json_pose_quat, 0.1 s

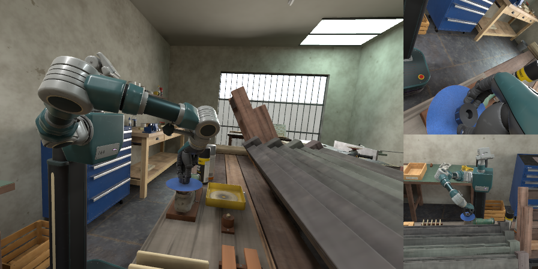R 510 -80 140, 0 0 -100, -64 77 0, 31, tips 15 23 124, 23 69 126, 6 69 126, -10 42 56, -22 42 51. Base. Camera 712 -645 354, -26 96 -11, 96 27 7
{"arm": {"position": [0.510, -0.080, 0.140], "rotation": [0.001, 0.339, -0.941, -0.001], "gripper": 0.031, "thumb": [0.015, 0.023, 0.124], "index": [0.023, 0.069, 0.126], "middle": [0.006, 0.069, 0.126], "ring": [-0.010, 0.042, 0.056], "little": [-0.022, 0.042, 0.051]}, "base": [0.000, 0.000, 0.000]}

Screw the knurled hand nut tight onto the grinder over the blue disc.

{"arm": {"position": [0.511, -0.080, 0.139], "rotation": [-0.001, 0.482, -0.876, 0.002], "gripper": 0.033, "thumb": [0.016, 0.022, 0.124], "index": [0.023, 0.071, 0.126], "ring": [-0.011, 0.042, 0.057], "little": [-0.021, 0.041, 0.052]}}
